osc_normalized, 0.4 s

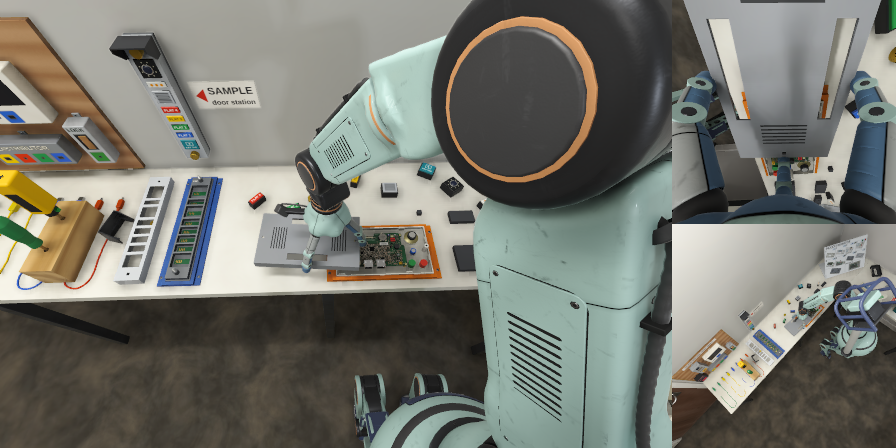R 368 224 78, 1 1 -100, 83 -55 0, 142, tips 0 -82 146, 71 41 146, -69 39 147. Base. Camera 42 210 682, 52 -1 -85, -1 -100 0

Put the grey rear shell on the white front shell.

[0.014, -0.600, 0.001, 0.001, -0.001, 0.076, -0.85, 0.000, 0.000, 0.000, 0.000, 0.000, 0.000, 0.000, 0.000, 0.000, 0.000, 0.000, 0.000]
